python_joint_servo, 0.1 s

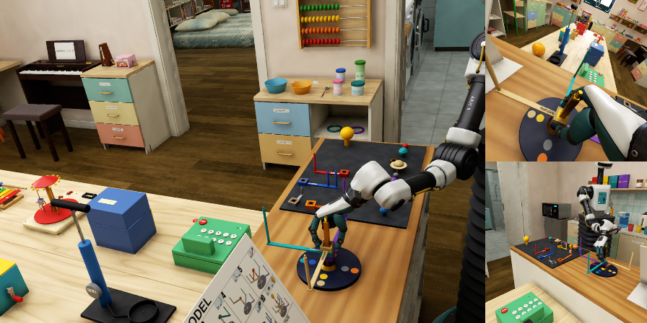R joints 30 -5 71 -32 -71 70, 614 -255 88, 26 14 -96, 49 -87 0, 38, tips 15 20 124, 24 73 126, 7 73 125, -10 42 57, -22 41 51. Torso joints 442. Base. Camera 1293 483 894, -46 -76 -46, -81 57 -13
arm.servo_j([0.521, -0.089, 1.246, -0.550, -1.237, 1.227])
arm.gripper.move(0.038)
arm.move_thumb(0.015, 0.020, 0.124)
arm.move_index(0.024, 0.073, 0.126)
arm.move_middle(0.007, 0.073, 0.125)
arm.move_ring(-0.010, 0.042, 0.057)
arm.move_little(-0.022, 0.041, 0.051)
torso.move(0.442)
base.move(0.000, 0.000, 0.000)

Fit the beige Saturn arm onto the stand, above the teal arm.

arm.servo_j([0.529, -0.089, 1.272, -0.545, -1.265, 1.210])
arm.gripper.move(0.052)
arm.move_thumb(0.016, 0.013, 0.124)
arm.move_index(0.024, 0.080, 0.125)
arm.move_middle(0.007, 0.080, 0.125)
arm.move_ring(-0.010, 0.040, 0.062)
arm.move_little(-0.021, 0.040, 0.056)
